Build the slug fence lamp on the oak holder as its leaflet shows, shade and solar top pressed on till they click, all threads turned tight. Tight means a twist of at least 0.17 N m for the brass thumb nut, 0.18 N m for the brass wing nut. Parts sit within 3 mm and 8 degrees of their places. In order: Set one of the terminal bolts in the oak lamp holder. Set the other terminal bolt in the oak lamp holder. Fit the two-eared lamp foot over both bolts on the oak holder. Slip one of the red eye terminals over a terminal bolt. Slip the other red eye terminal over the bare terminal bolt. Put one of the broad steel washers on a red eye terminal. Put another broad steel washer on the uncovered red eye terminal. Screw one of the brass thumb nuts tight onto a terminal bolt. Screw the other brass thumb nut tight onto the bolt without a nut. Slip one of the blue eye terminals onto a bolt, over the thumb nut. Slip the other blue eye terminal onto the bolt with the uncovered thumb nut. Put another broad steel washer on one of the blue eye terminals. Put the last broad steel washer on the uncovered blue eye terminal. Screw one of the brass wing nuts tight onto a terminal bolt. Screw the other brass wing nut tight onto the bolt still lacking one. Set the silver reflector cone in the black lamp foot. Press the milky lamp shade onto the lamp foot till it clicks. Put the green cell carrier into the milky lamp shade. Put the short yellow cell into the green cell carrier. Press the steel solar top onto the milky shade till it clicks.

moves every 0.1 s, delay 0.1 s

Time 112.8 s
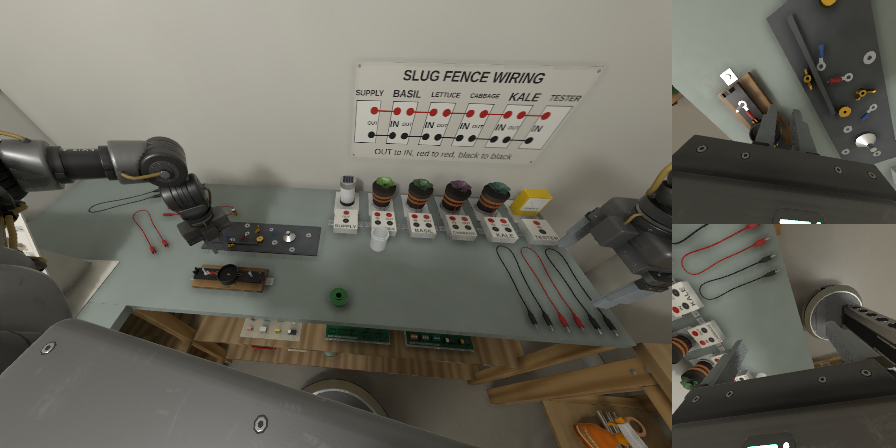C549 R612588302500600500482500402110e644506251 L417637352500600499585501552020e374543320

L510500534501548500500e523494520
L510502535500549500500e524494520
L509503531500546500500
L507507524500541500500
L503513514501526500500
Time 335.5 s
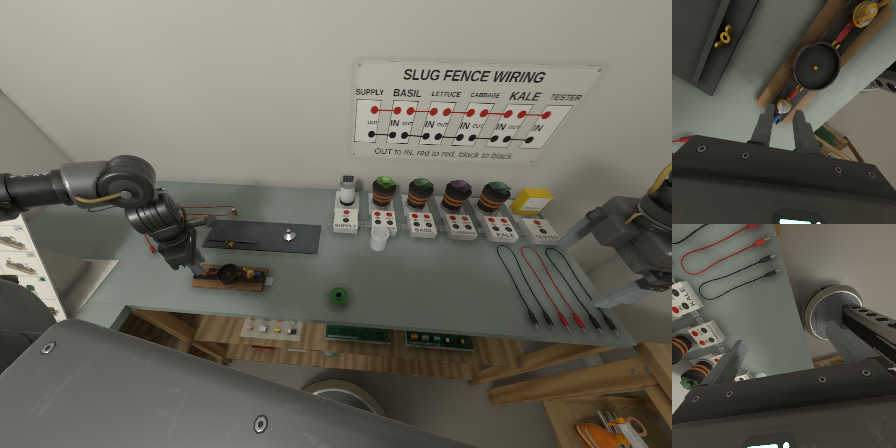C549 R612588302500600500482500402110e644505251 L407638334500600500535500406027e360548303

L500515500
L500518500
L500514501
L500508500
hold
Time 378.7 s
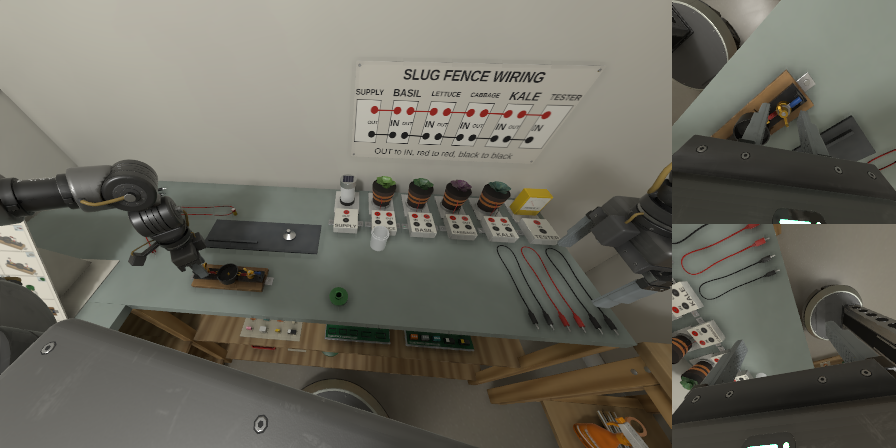C549 R612588302500600500482500402110e644505251 L407641334500600500446500584040e360550303

L500499500500525500460
L500500500500550500500e500497500
L500500500500563500500
L500500500500564500500
L500500500500563500500
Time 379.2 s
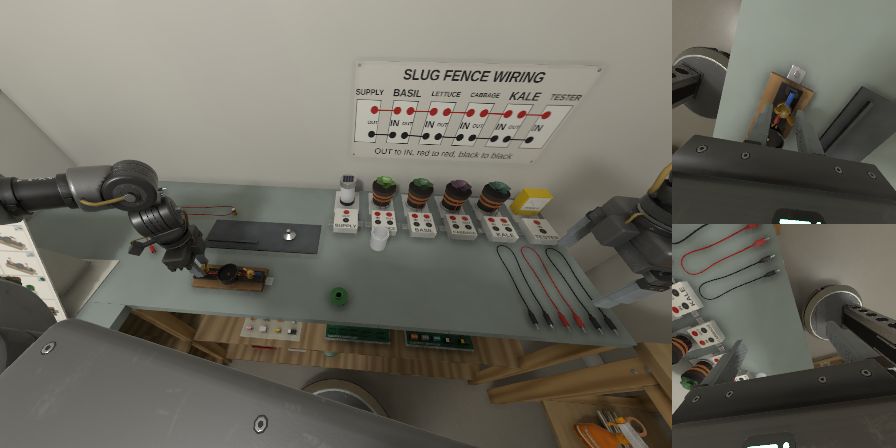C549 R612588302500600500482500402110e644505251 L407641334500600500509500600019e360550303

L501500500500563500500
L500500500500495500500
hold
hold
hold
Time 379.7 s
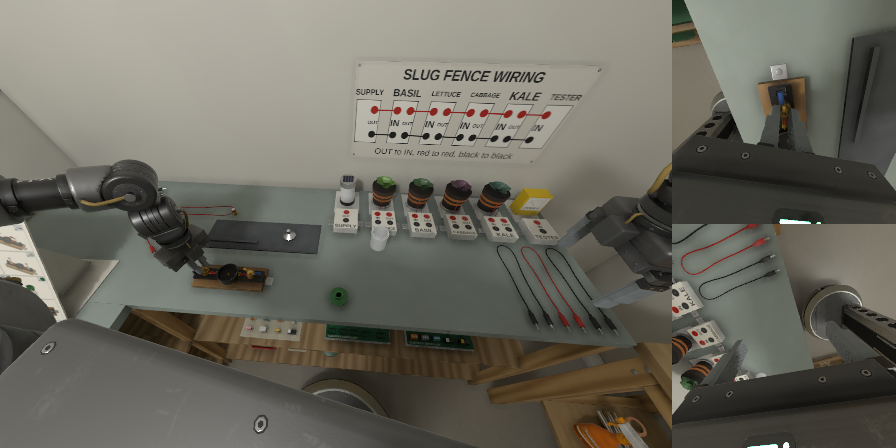C549 R612588302500600500482500402110e644506251 L407641334500600500537500593012e360551303

hold
L500500500500500500530
hold
hold
hold
hold
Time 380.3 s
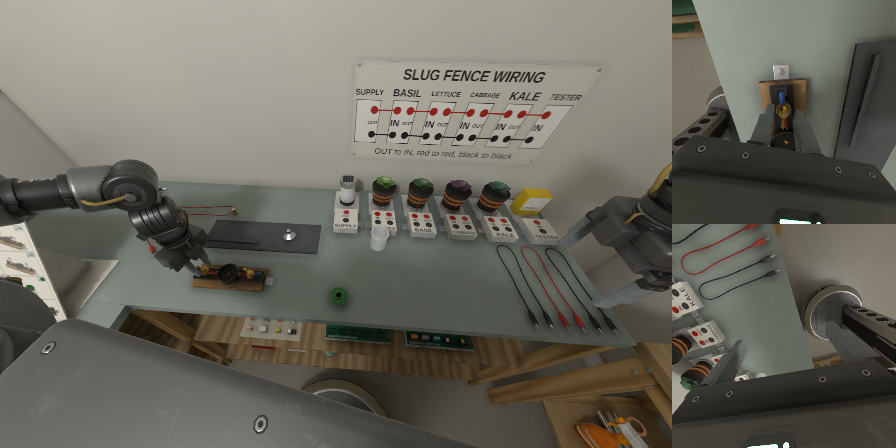C549 R612588302500600500482500402110e644505251 L407641334500600500537500593041e360551303

hold
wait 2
L502489501
L506480504500500500484
L522479515e516486522
L539486526e531481541
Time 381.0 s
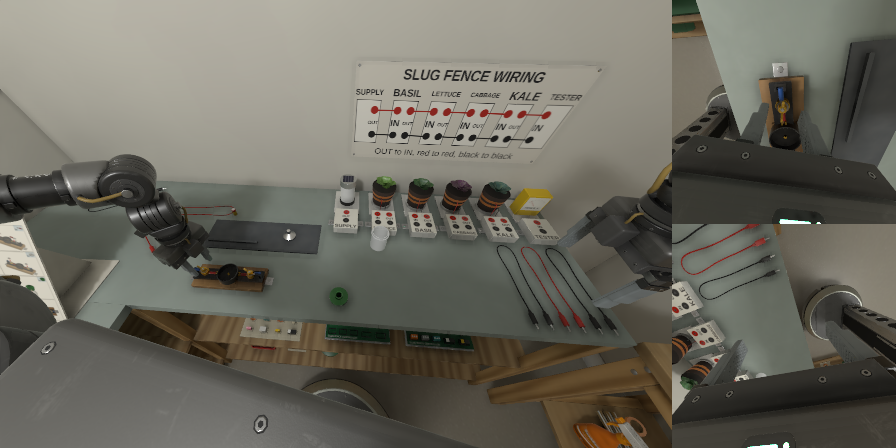C549 R612588302500600500482500402110e644506251 L409636335500600500537500593042e362548306

L550493535e543481551
L555498538e548487550
L556500538
L556500537
L556499537
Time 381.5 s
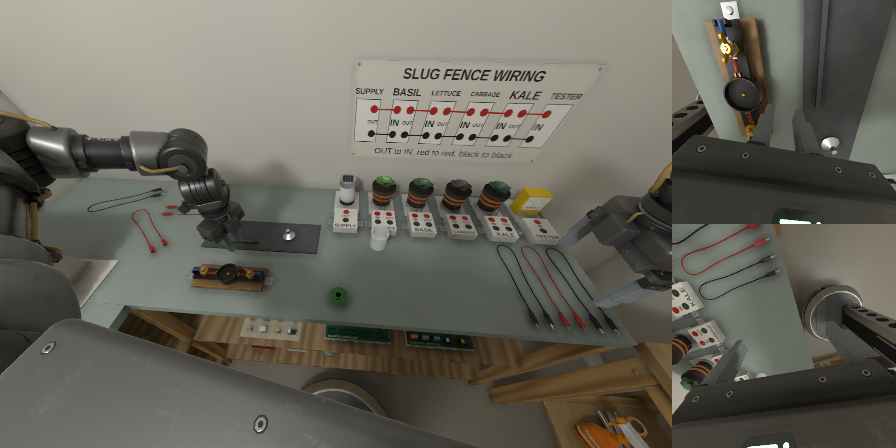C549 R612588302500600500482500402110e644505251 L434633353500600499537501593026e387542330

L556500538
L553502536
L547505532e550501521
L531511521
L514515510
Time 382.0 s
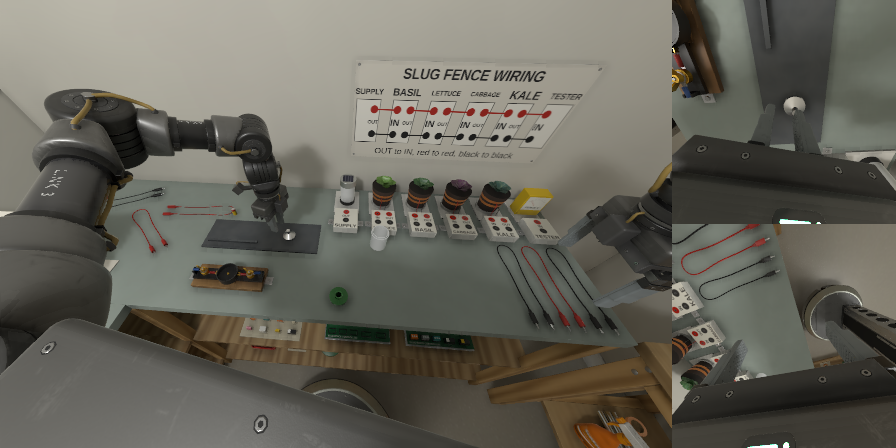C549 R612588302500600500482500402110e644505251 L460635370500600499537501593026e413543343

L503513502
hold
hold
hold
hold
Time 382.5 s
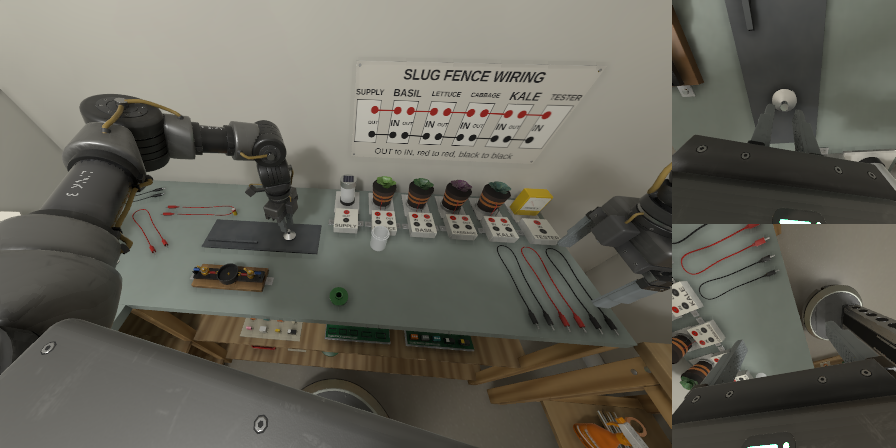C549 R612588302500600500482500402110e644505251 L462639372500600500537500593026e415545344

hold
hold
hold
hold
L500508500
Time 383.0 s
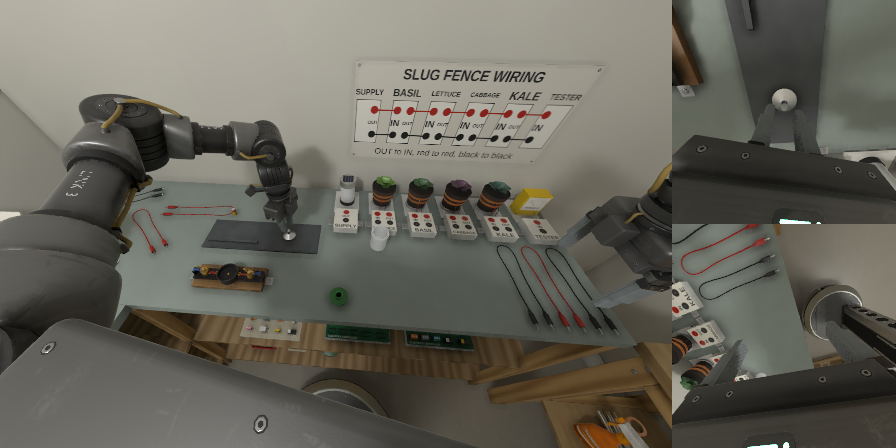C549 R612588302500600500482500402110e644505251 L462639372500600500537500593026e415545344

L500517501
L500519501
L500514500
L500508499
hold
